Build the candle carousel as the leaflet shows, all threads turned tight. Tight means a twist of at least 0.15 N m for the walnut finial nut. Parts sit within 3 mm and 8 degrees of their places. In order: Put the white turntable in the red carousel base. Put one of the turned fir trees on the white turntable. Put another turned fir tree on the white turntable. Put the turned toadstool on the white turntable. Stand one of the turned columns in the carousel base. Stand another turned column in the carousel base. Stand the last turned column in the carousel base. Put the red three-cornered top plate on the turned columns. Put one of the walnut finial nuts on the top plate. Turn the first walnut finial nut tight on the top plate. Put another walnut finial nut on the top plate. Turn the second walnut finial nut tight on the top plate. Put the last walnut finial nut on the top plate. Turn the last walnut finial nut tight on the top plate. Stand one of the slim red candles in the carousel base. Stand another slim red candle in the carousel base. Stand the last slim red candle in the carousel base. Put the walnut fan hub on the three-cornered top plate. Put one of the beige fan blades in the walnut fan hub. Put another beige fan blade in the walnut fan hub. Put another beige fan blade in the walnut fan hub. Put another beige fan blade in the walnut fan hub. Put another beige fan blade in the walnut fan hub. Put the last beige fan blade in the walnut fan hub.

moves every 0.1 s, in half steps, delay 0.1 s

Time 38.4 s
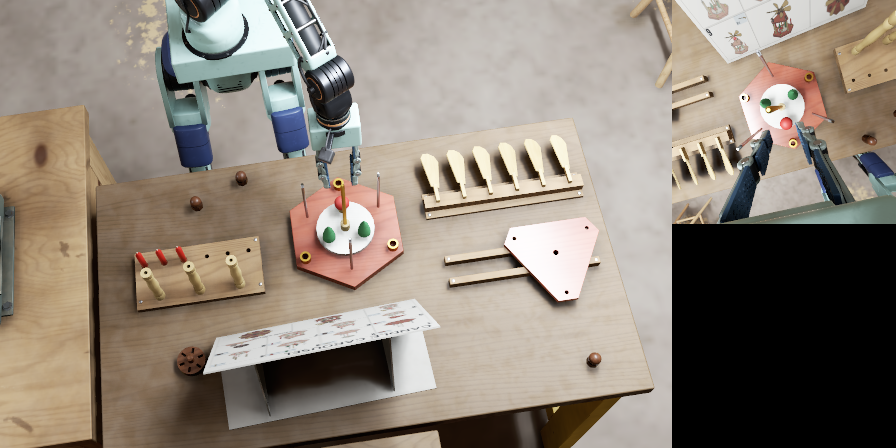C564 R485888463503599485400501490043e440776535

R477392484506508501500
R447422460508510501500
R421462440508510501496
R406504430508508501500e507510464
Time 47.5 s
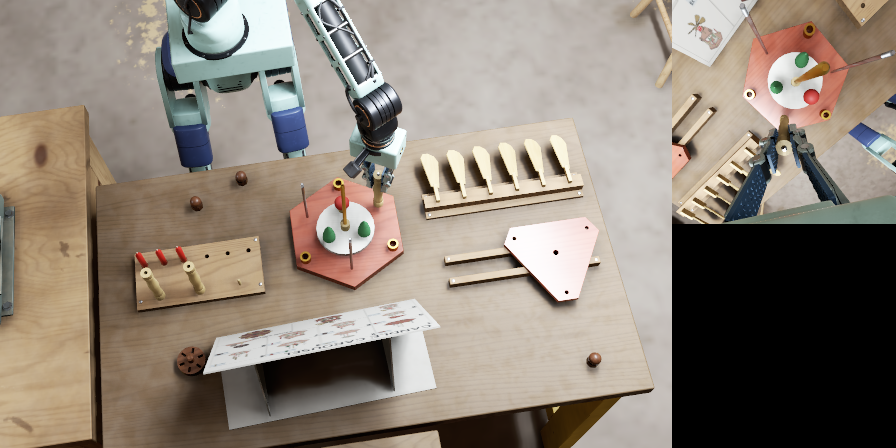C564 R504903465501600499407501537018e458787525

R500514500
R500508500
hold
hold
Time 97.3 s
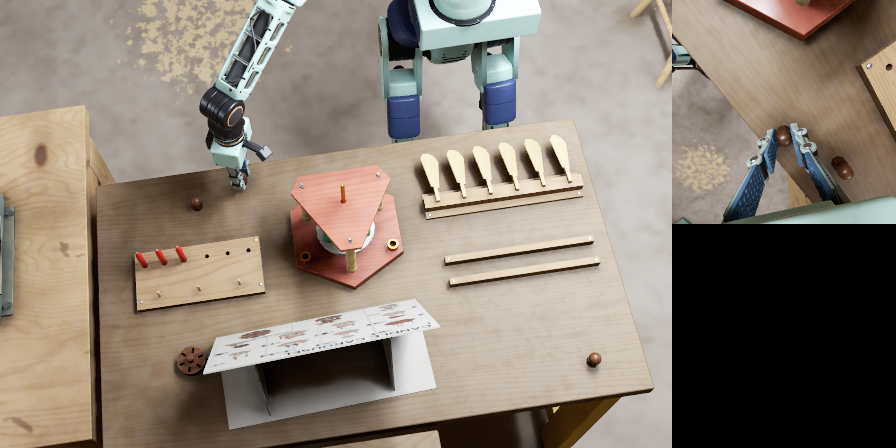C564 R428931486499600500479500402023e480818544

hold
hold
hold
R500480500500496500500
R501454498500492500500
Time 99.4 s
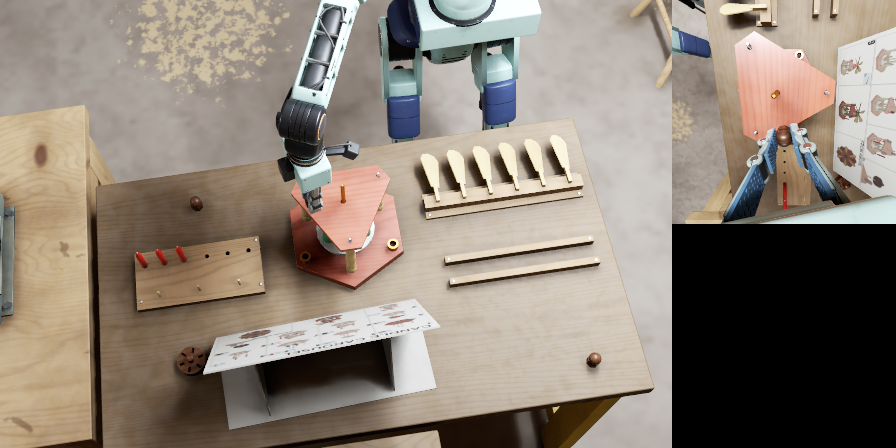C564 R473883445499600500540501408023e502803528

R565504439500480500500
R548510453498480499500
R530516471498482499500
R514520487500486500500
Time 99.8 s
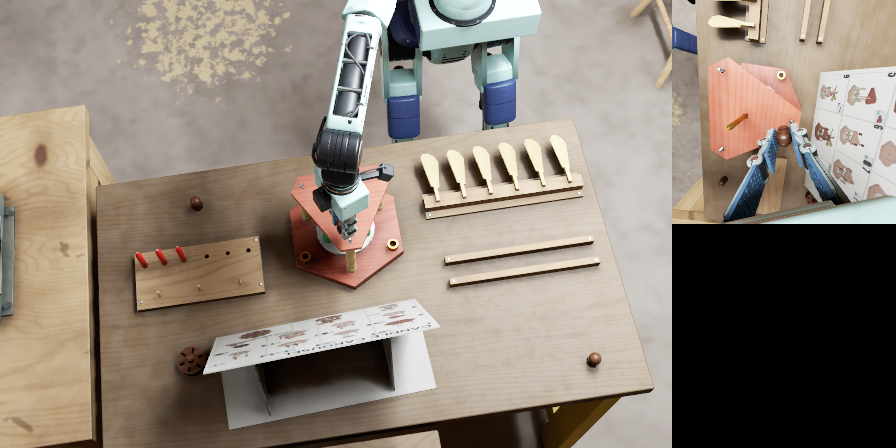C564 R488884431499600500554501416023e508809516

R504514495500492500500
R501506498
hold
hold
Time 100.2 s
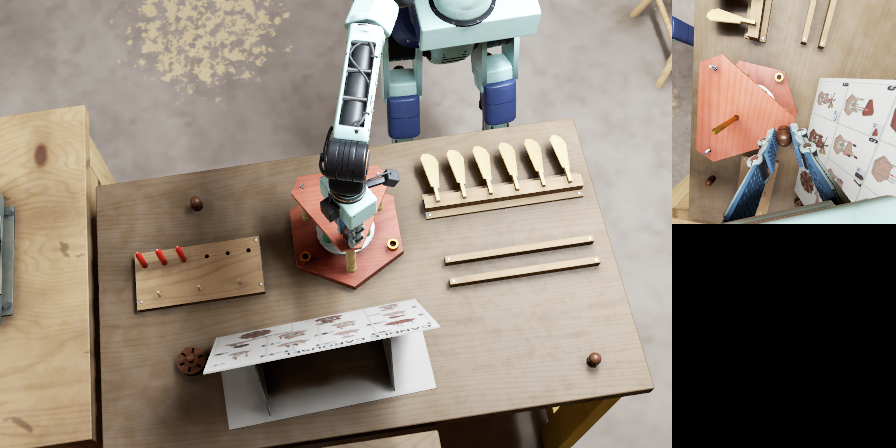C564 R489886430499600500558501419023e508810516

hold
R500502500498500499500
R500506500
R500508500498500499500
R500510500
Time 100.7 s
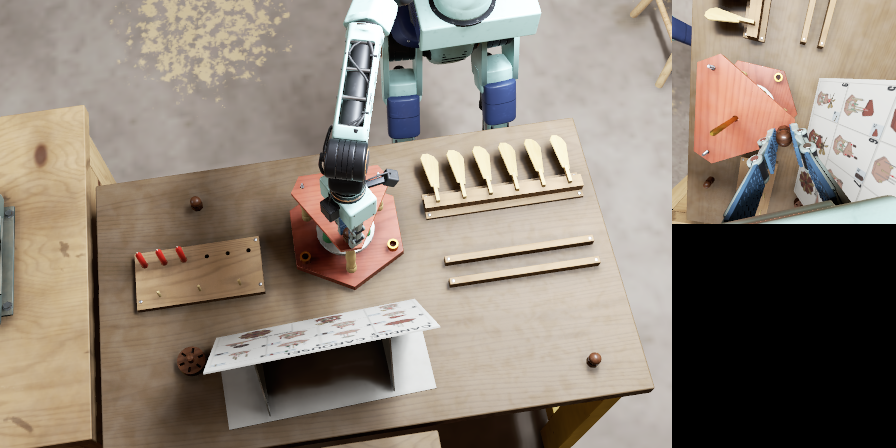C564 R489887430499600499558500419023e508810517

R500510500
R500510500
R500510500
R500510500
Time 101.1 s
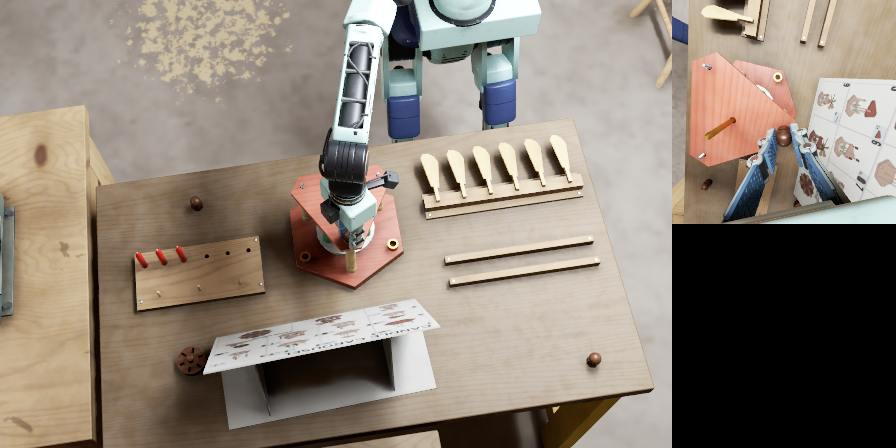C564 R489890430499600499558500419023e507810517

R500508500
hold
hold
R500504500500546500500
R500504500498592499500
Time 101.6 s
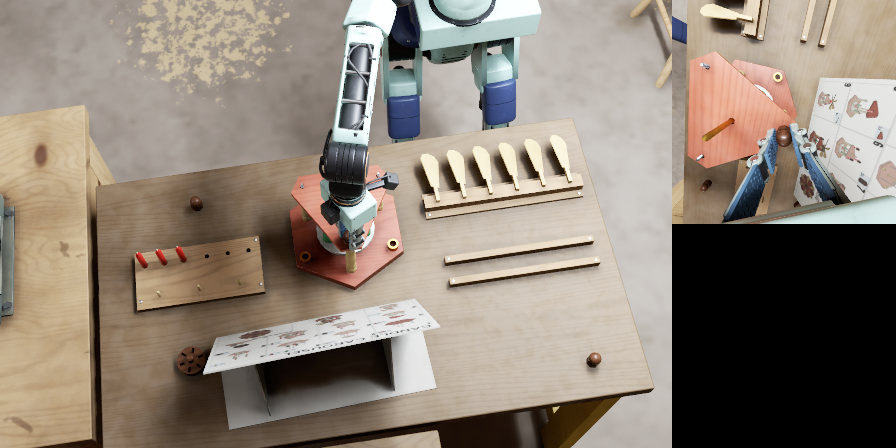C564 R489890430499600499555500417023e508810516

R500504500499610497500
R500504500499610497500
R500504500498608499500
R502504501498610499500e512492498
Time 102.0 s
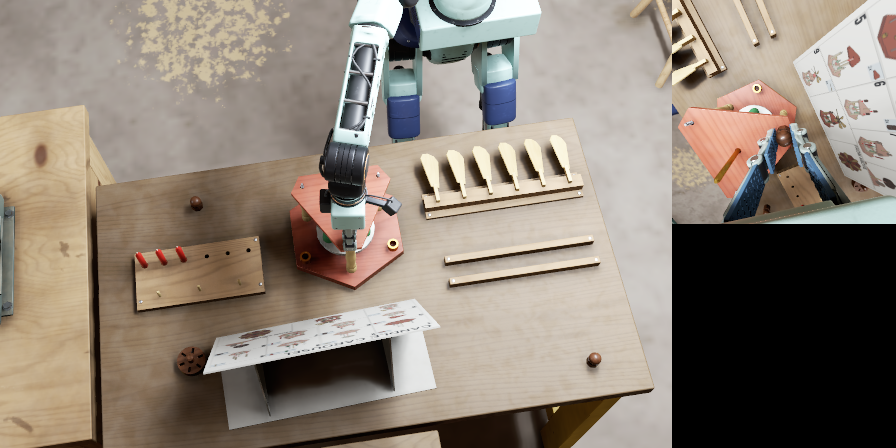C564 R489890429499600499478499402023e512808515

R502504501499610497500
R502506501499610497500
R502506501498610499500
R502506501498610499500
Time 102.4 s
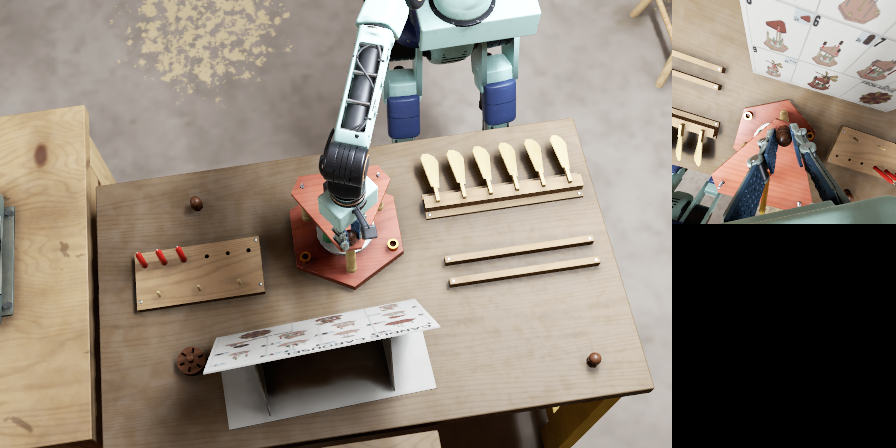C564 R489890429499600499414499449023e515807514

R502506501499610497500
R502506501499610497500
R502506501501610498500
R502506501501610498500
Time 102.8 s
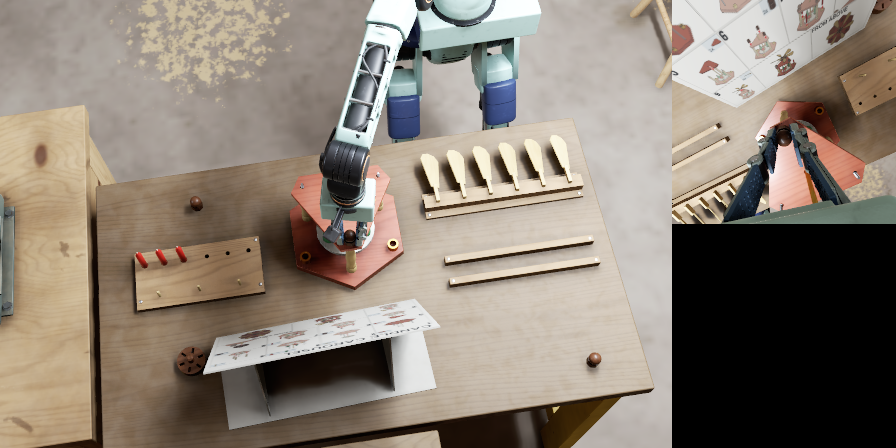C564 R489890429499600498404499527023e519806512

R500506500499612497500
R500506500499608497500
R500506500499610497500
R500506500499612497500e509500493
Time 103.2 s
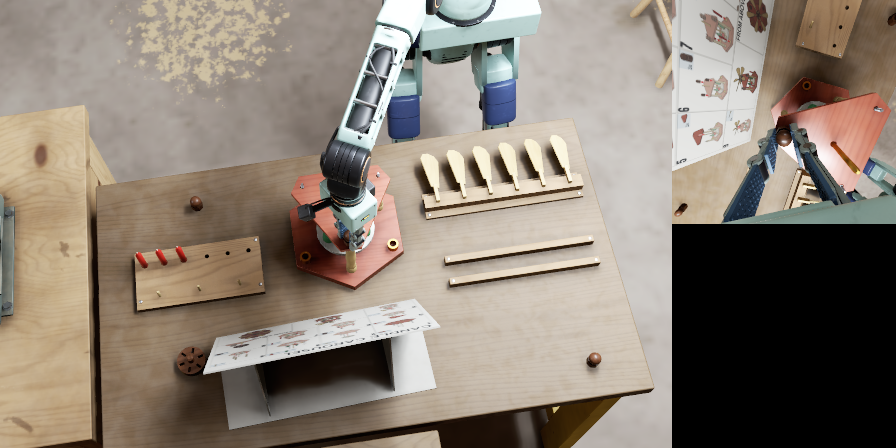C564 R489890429498600499454500589023e524806510

R500506500499612497500
R500506500499610497500
R500506500499610497500
R500506500499612497500
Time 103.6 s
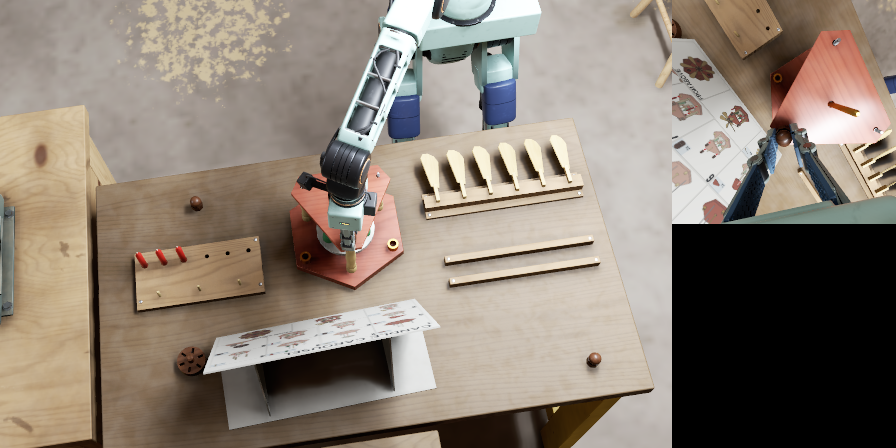C564 R489890429499600499524501597023e526806509

R500508500498612499500
R500508500498610499500
R500508500499610497500
R499508502501602498500
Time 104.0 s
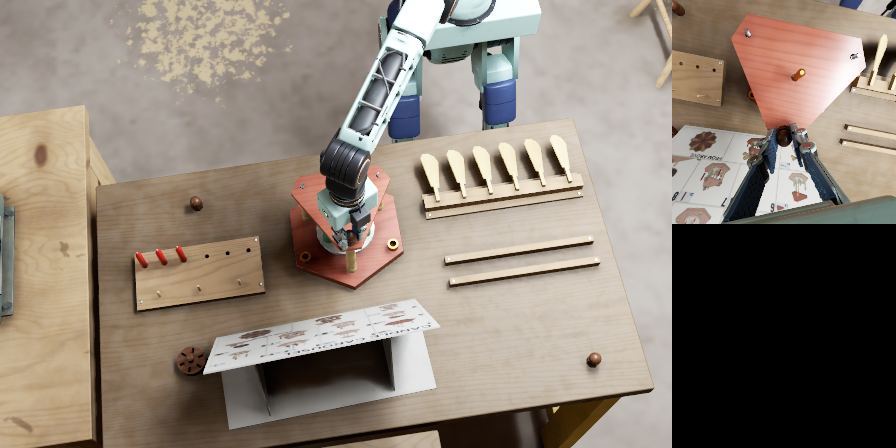C564 R489890429499600499592501540023e530806507

R500508500500564500500
R498508499500524500500
hold
hold
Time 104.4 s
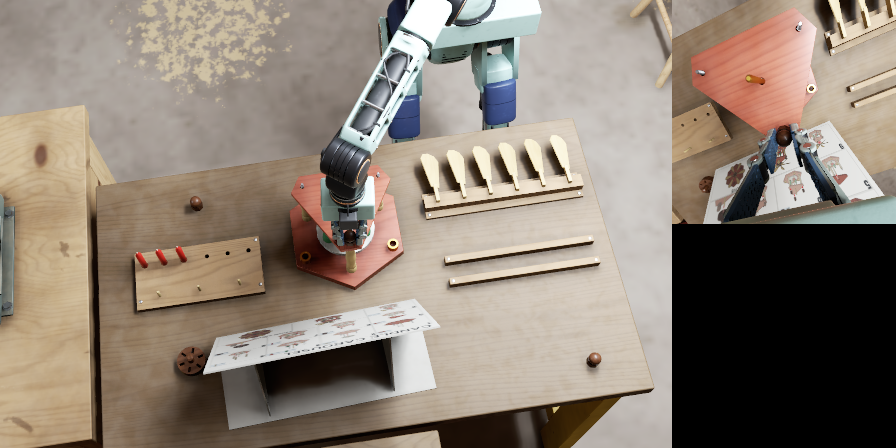C564 R489890429499600498600501502023e532806507

R498502499
hold
hold
hold
R500500500
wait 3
R500500500500500500511
hold
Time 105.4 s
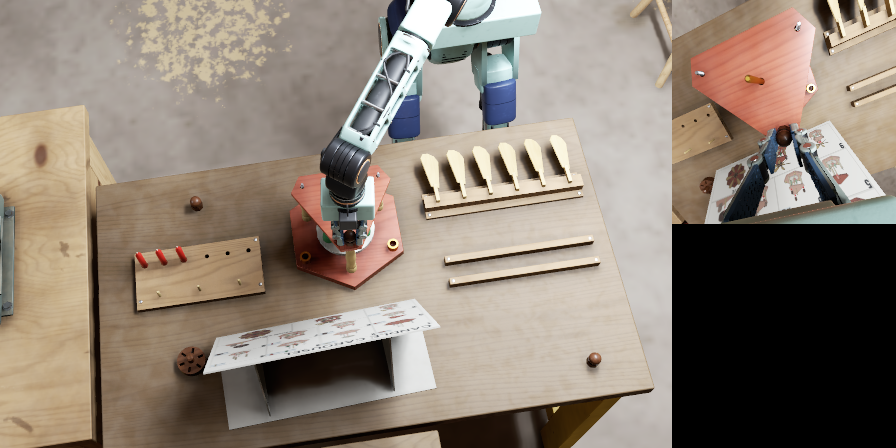C564 R489890429499600498600501501023e532806507

hold
hold
hold
R500502500500472500500
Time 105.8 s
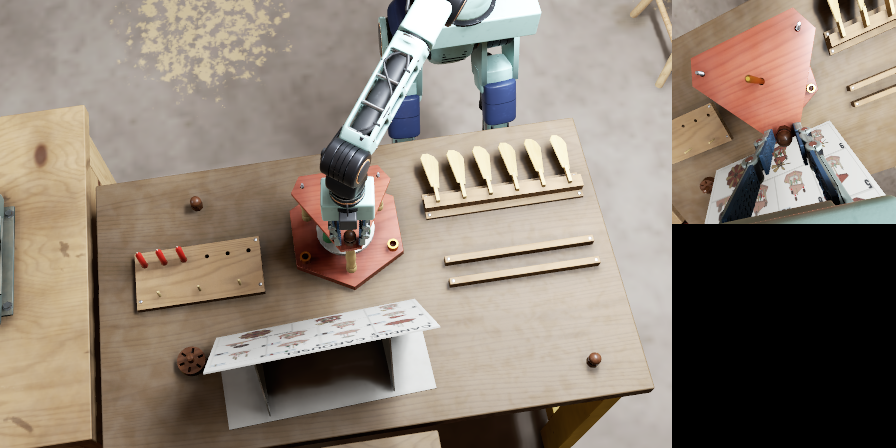C564 R489890429499600498600501501034e532806507

R498506499502430501500
R498506499502404501500
R500504500500398500500
R500500500499396502500
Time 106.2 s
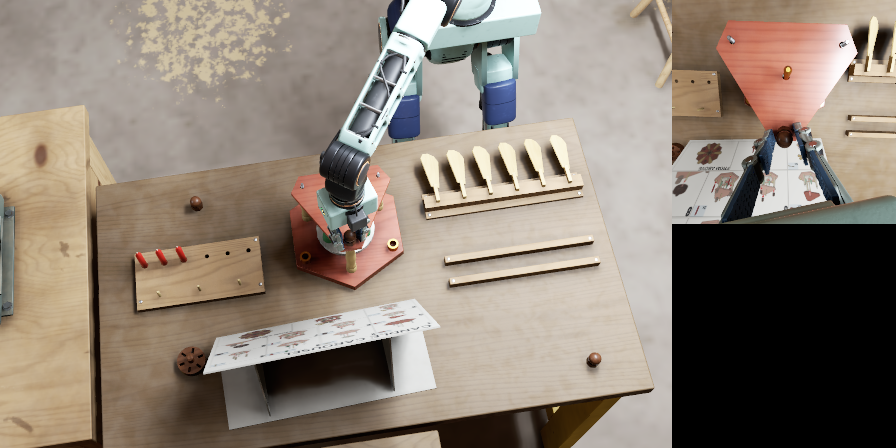C564 R489891429499600499585501552034e530807507

R500498500499396502500
R502498501500394500500
R500500500500394500500
R500500500499396502500
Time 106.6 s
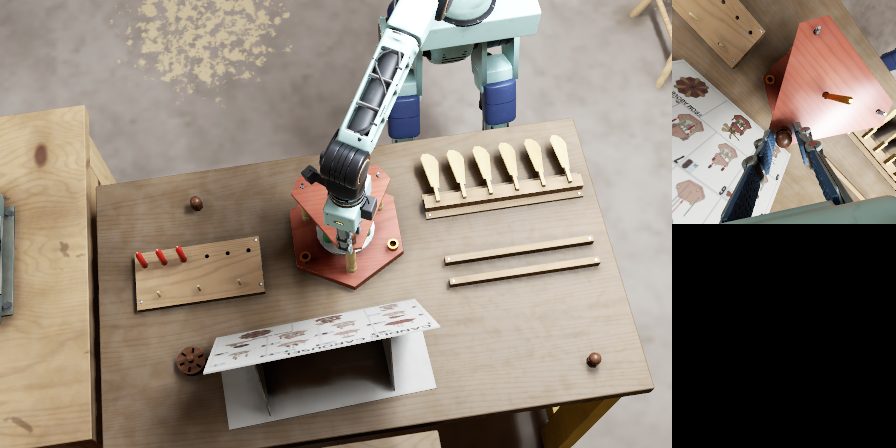C564 R489891429500600499513501599034e526806509

R500500500501398503500
R502500501502394501500
R500502500502394501500
R498500499500398500500
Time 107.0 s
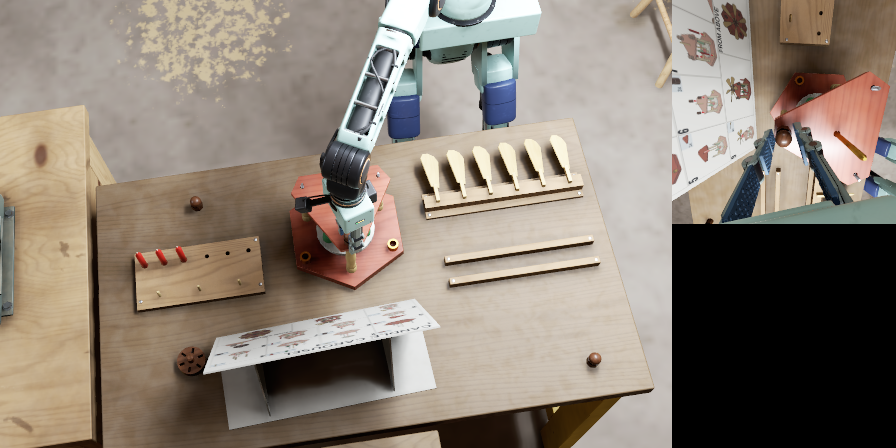C564 R489891429499600499440500580034e523806511

R500498500499396502500
R500500500499396502500e478502510
R500500500500396500500
R500500500502394501500
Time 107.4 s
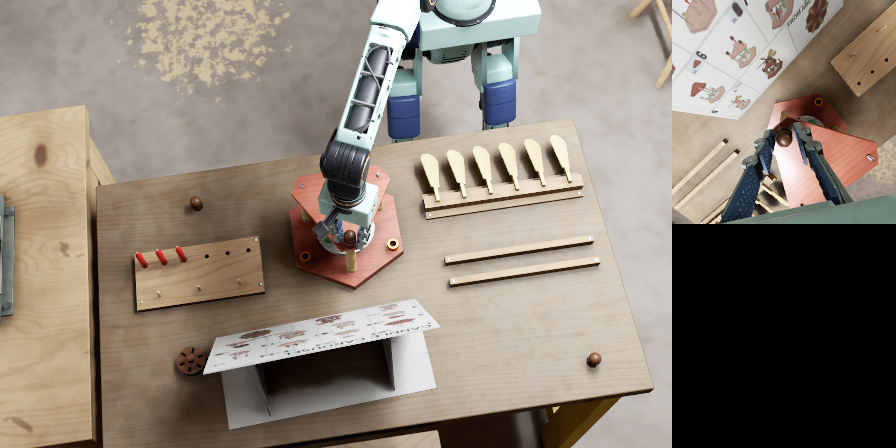C564 R489891430499600499401500514034e518806513

R501500498501396503500
R502500501499396502500
R499500502500396500500
R498500499502396501500
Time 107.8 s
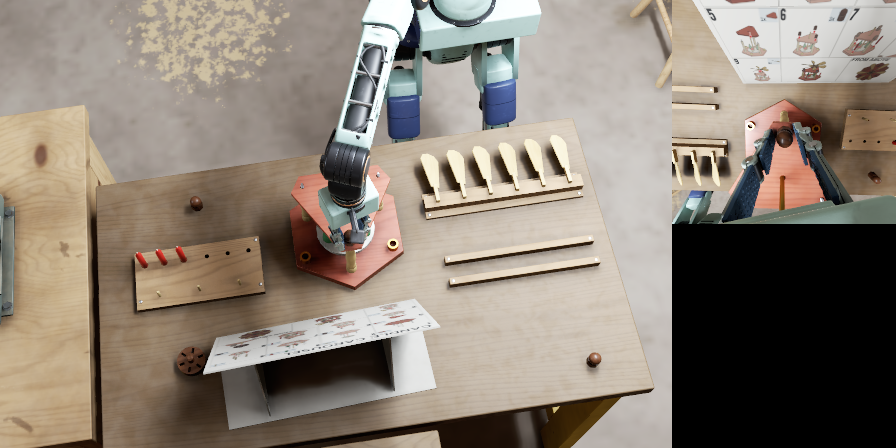C564 R489891430499600498415498448034e516807514

R501500498501396503500
R501500498499394502500
R500498500500394500500
R499500502502394501500
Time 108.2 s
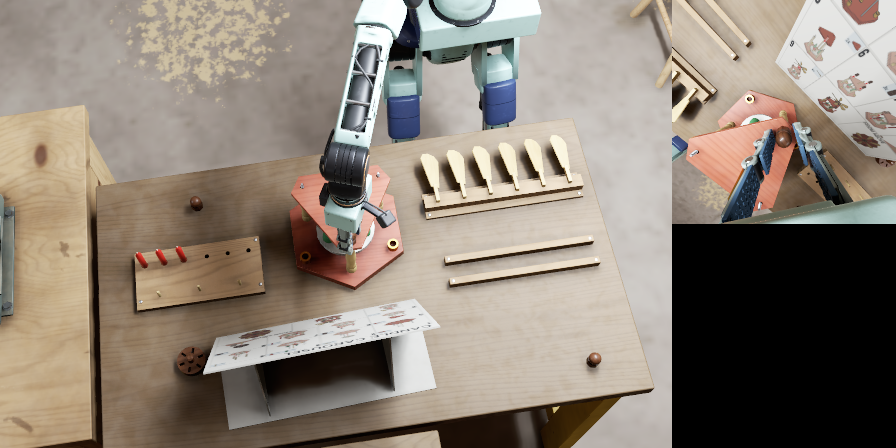C564 R489891429499600499486499401034e511809515

R500500500501394503500e477508508
R500500500499396502500
R500500500500398500500
R500500500502422501500
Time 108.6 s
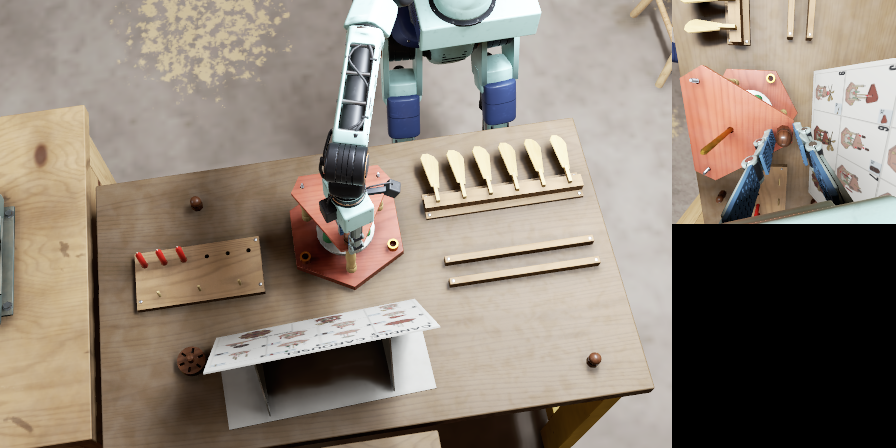C564 R489891430499600499560499420034e507810516

R500500500500464500500
hold
R500500500500500500466
hold
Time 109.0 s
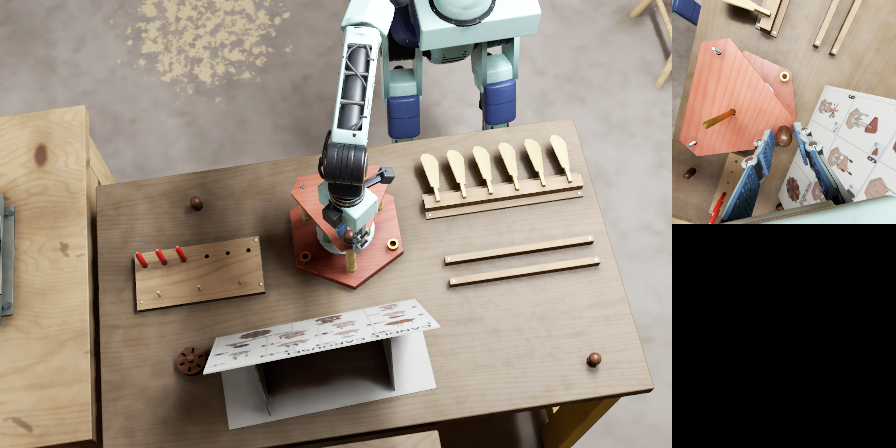C564 R489891430500600499572499431032e506811516

hold
hold
hold
hold
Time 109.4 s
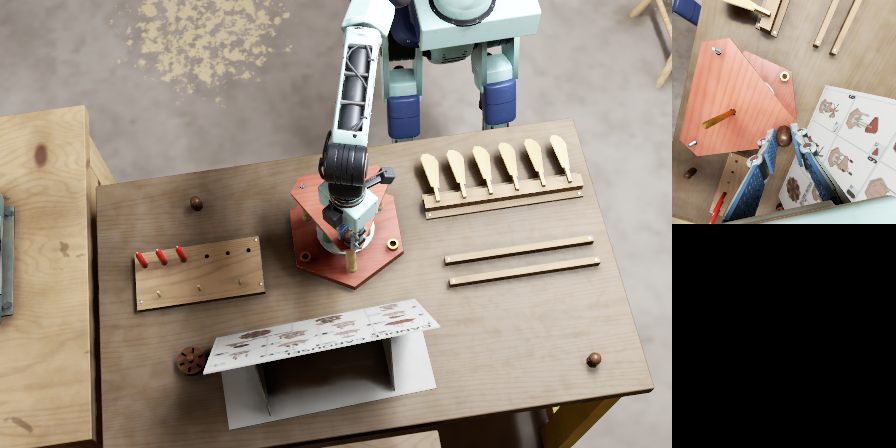C564 R489891430499600499572500430023e506811516

hold
R500500500500528500500
R500500500498572499500
R500502500498600499500
